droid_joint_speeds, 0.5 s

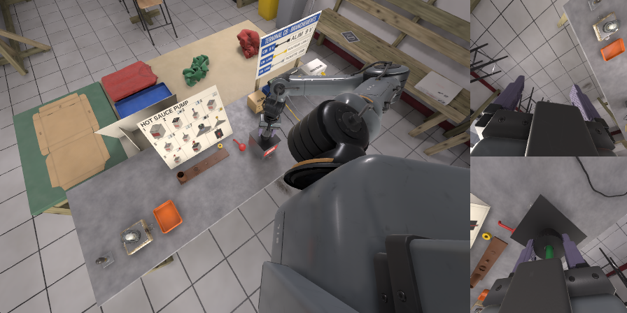R joints 107 133 -132 117 -68 -23 157, 103 -544 978, 0 0 -100, -99 -11 0, 54. L joints -28 130 30 117 -69 28 142, 424 358 1284, 0 0 -100, 0 -100 0, 94. Torso joints 766. Base. Head -79 66. Camera 171 -59 1717, 8 -40 -91, -98 -19 0

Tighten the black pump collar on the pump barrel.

[-0.01, 0.00, 0.00, 0.00, 0.01, 0.00, -0.03, 0.30, 0.00, 0.00, 0.00, 0.00, 0.00, 0.00, 0.00, 0.00, 0.000, 0.000, 0.000, 0.000, 0.00, 0.00]
